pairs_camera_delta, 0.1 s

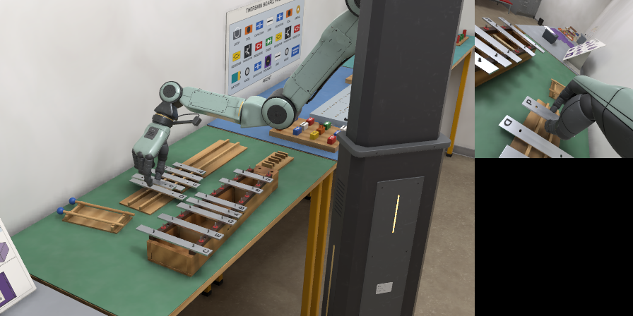R -253 64 1927, -5 91 42, -53 34 -78, 9, tips 20 36 149, 21 74 150, 8 54 76, -14 51 68. Base. Camera 994, 3 -90 -44

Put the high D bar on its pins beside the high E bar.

position x=+35 y=-16 z=-17 rotation rx=-0.3 ry=+0.5 rz=-1.0 grip=-9 thumb thumb_x=+1 thumb_y=+11 thumb_z=-3 index index_x=+1 index_y=-10 index_z=-3 middle middle_x=+0 middle_y=+0 middle_z=+0 ring ring_x=+0 ring_y=+1 ring_z=-1 | base forward=+0 left=+0 turn_left=+0.0
